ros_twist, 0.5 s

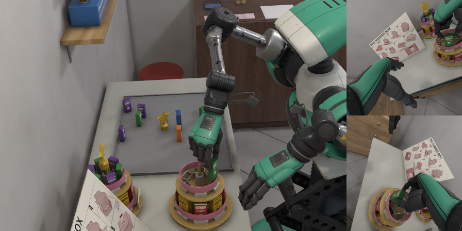R 443 171 202, 0 0 -100, 59 80 0, 12, tips 20 28 125, 18 67 125, 7 44 74, -10 41 66, -21 39 60. L 351 382 260, 0 0 -100, -100 0 0, 96, tips 15 12 123, 21 -106 124, 4 -106 125, -13 -107 122, -28 -104 102. Base. Camera 632 1090 1009, -8 -82 -57, -99 14 -6

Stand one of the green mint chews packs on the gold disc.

right_twist: {linear: {x: -0.001, y: 0.001, z: -0.037}, angular: {x: -0.04, y: -0.01, z: 0.06}}
right_gripper: {position: 0.000}
right_thumb: {thumb_x: 0.000, thumb_y: 0.000, thumb_z: 0.000}
right_index: {index_x: 0.000, index_y: 0.000, index_z: 0.000}
right_middle: {middle_x: 0.000, middle_y: 0.000, middle_z: 0.000}
right_ring: {ring_x: 0.000, ring_y: 0.000, ring_z: 0.000}
right_little: {little_x: 0.000, little_y: 0.000, little_z: 0.000}
left_twist: {linear: {x: 0.000, y: 0.000, z: 0.000}, angular: {x: 0.00, y: 0.00, z: 0.00}}
left_gripper: {position: 0.096}
left_thumb: {thumb_x: 0.000, thumb_y: 0.000, thumb_z: 0.000}
left_index: {index_x: 0.000, index_y: 0.000, index_z: 0.000}
left_middle: {middle_x: 0.000, middle_y: 0.000, middle_z: 0.000}
left_ring: {ring_x: 0.000, ring_y: 0.000, ring_z: 0.000}
left_little: {little_x: 0.000, little_y: 0.000, little_z: 0.000}
cmd_vel: {linear: {x: 0.000, y: 0.000}, angular: {z: 0.000}}
